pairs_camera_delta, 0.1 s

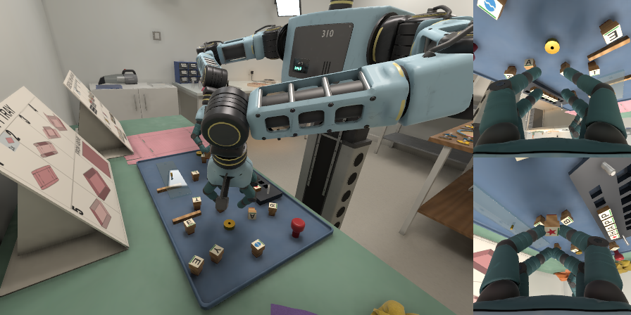R -92 -25 662, -11 99 2, 99 11 -9, 13, tips 19 -15 130, 19 15 131, -19 5 127, -19 -5 127. L -11 83 477, 1 63 78, -99 -11 10, 30, tips 18 23 131, 19 -23 131, -19 -23 131, -19 23 131. Base. Camera 374, 6 -90 -44

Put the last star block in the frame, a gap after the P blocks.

R: position x=+69 y=+2 z=+12 rotation rx=+1.8 ry=-29.8 rz=-15.3 grip=-13 thumb thumb_x=+0 thumb_y=+20 thumb_z=-9 index index_x=+0 index_y=-31 index_z=-18 middle middle_x=+0 middle_y=-19 middle_z=-11 ring ring_x=+0 ring_y=+18 ring_z=-11 | L: position x=-14 y=+33 z=-65 rotation rx=-1.0 ry=+16.2 rz=+7.9 index index_x=+0 index_y=+0 index_z=+0 middle middle_x=+0 middle_y=+1 middle_z=+0 ring ring_x=+0 ring_y=+0 ring_z=+0 | base forward=+0 left=+0 turn_left=+0.0
